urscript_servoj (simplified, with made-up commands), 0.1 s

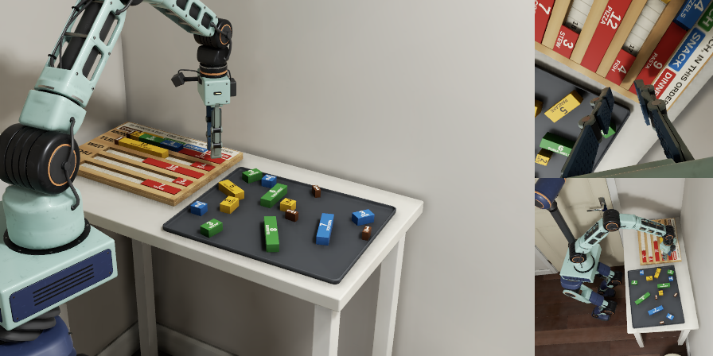R joints -18 41 -4 85 4 55 44, 574 151 74, 0 1 -100, 53 85 1, 35. Torso joints 303. Base. Camera -548 -1069 845, 65 60 -46, 69 -73 1
servoj([-0.3185, 0.7098, -0.0779, 1.4808, 0.0744, 0.9551, 0.7762])
rq_move(190)
set_torso([0.303])
set_base([0.000, 0.000, 0.0000])

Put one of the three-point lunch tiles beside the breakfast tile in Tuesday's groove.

servoj([-0.2082, 0.7314, -0.0378, 1.4579, 0.0424, 0.9568, 0.5334])
